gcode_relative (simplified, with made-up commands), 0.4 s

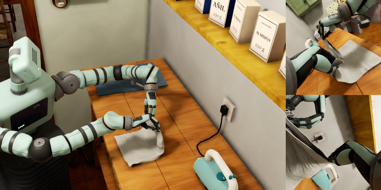R 623 301 1015, 65 39 -65, 30 65 70, 0, tips 10 40 103, 17 44 106, 3 42 105. L 506 381 977, -6 -25 -97, -89 46 -7, 2, tips 14 -35 103, 17 -50 105, 4 -50 105. Camera 1198 -520 1924, -50 63 -59, 76 64 4

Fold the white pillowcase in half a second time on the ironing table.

T1 G91 G1 X-11.5 Y-33.8 Z-19.8 A1.6 B5.4 C0.5 S0.0
T2 G91 G1 X-8.8 Y-25.7 Z-5.3 A2.3 B-0.6 C-0.4 S0.0
